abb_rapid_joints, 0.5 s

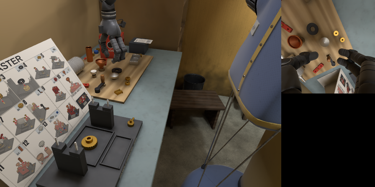R joints 123 29 -126 115 -62 19 30, 691 -136 936, -1 0 -100, -77 63 1, 55, tips 0 -39 164, 15 39 165, -15 38 166. Torso joints 607. Camera 420 673 1293, 13 -83 -55, -98 -18 3
MoveAbsJ [123.2,29.4,-125.8,115.1,-62.0,18.9,30.5], vmax, fine, tool0;
g_MoveTo 55.4;
Set_thumb [0.0,-39.5,163.9];
Set_index [15.2,38.5,165.2];
Set_middle [-15.2,38.4,165.9];
Set_torso [607.3];

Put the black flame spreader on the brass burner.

MoveAbsJ [118.7,38.9,-126.2,113.9,-66.4,13.4,16.9], vmax, fine, tool0;
g_MoveTo 55.7;
Set_thumb [0.0,-39.6,163.8];
Set_index [15.2,38.6,165.1];
Set_middle [-15.2,38.0,165.8];
